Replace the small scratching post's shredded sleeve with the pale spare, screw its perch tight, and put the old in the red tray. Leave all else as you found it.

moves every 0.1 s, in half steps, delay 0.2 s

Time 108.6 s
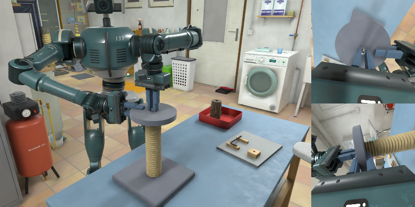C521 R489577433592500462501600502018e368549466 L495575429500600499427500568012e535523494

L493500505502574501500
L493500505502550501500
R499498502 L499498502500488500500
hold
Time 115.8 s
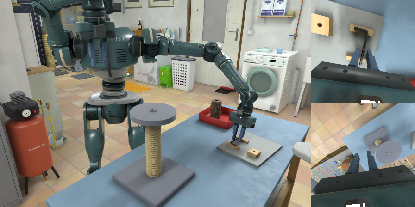C521 R454537434500600500584500554024e397489483 L593641489480597483435500576021e570545550

hold
hold
hold
hold
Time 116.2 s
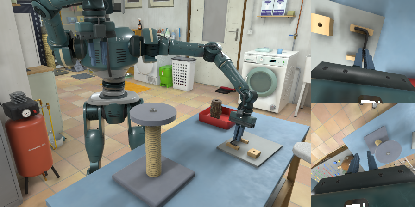C521 R454537434500600500584500554024e397489483 L593641489480597483435500576006e570545550

hold
L500482500
L500462500
L500434500
L499414502
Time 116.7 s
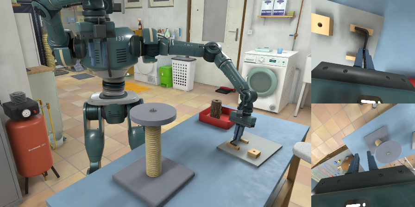C521 R454537434500600500584500554024e397489483 L593638489480597483435500576006e571543553

L500400500
L500396500
L500400500
L500408500
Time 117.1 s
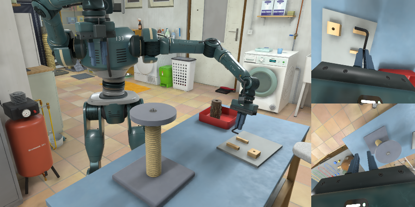C521 R454537434500600500584500554024e397489483 L593622490480597483435500576006e571540560

L498430499
L498456499
L500480500
L500492500
